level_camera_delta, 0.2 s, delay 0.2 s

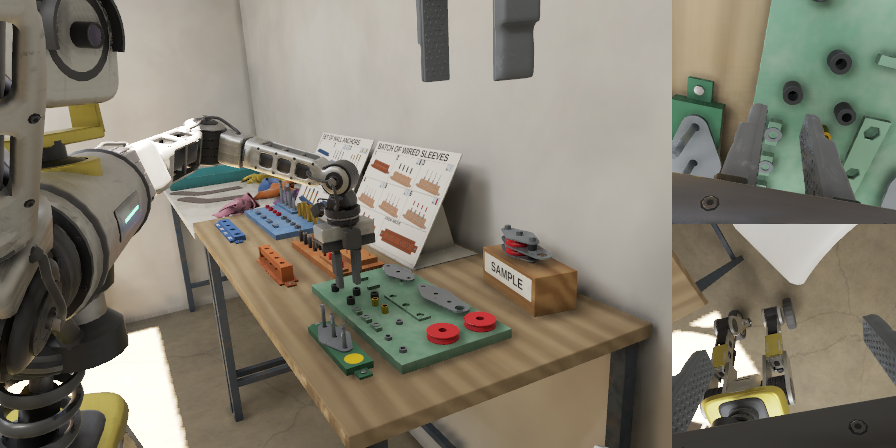R 89 -2 364, 0 100 0, 18 0 -98, 110. L -10 392 972, 0 100 0, 92 0 40, 26. Base. Camera 1308, -2 27 96, 100 9 0

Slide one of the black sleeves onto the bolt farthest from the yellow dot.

R500500500 L503514511500500500500 B500500500
